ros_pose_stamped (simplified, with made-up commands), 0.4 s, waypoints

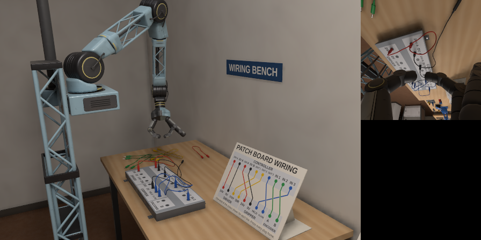R 478 204 217, -12 -33 -93, 94 -33 0, 16, tips 0 -21 158, 30 123 158, 0 18 160, -30 124 157. Base. Camera -148 -1488 765, 39 89 -24, 91 -41 -5
pose: {position: {x: 0.4779, y: 0.2037, z: 0.2173}, orientation: {x: 0.803, y: 0.568, z: -0.149, w: 0.102}}
gripper: {position: 0.0160}
thumb: {thumb_x: 0.0000, thumb_y: -0.0209, thumb_z: 0.1576}
index: {index_x: 0.0303, index_y: 0.1233, index_z: 0.1583}
middle: {middle_x: 0.0000, middle_y: 0.0184, middle_z: 0.1600}
ring: {ring_x: -0.0303, ring_y: 0.1244, ring_z: 0.1573}
base: {forward: 0.0000, left: 0.0000, turn_left: 0.000}

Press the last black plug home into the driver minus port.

pose: {position: {x: 0.5591, y: 0.2338, z: 0.2327}, orientation: {x: 0.824, y: 0.565, z: 0.047, w: -0.004}}
gripper: {position: 0.0161}
thumb: {thumb_x: 0.0000, thumb_y: -0.0207, thumb_z: 0.1576}
index: {index_x: 0.0303, index_y: 0.1248, index_z: 0.1573}
middle: {middle_x: 0.0000, middle_y: 0.0183, middle_z: 0.1601}
ring: {ring_x: -0.0303, ring_y: 0.1248, ring_z: 0.1570}
base: {forward: 0.0001, left: 0.0000, turn_left: 0.000}
